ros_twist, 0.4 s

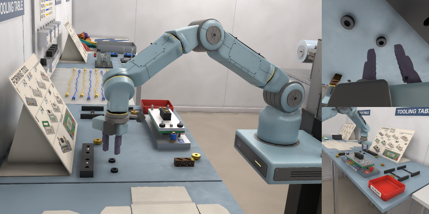R 674 206 42, 0 0 -100, 76 -65 0, 32. Base. Camera 748 1255 480, -18 -94 -27, -98 17 7

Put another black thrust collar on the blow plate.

twist: {linear: {x: -0.001, y: 0.004, z: -0.058}, angular: {x: 0.00, y: 0.00, z: 0.00}}
gripper: {position: 0.032}
cmd_vel: {linear: {x: 0.000, y: 0.000}, angular: {z: 0.000}}
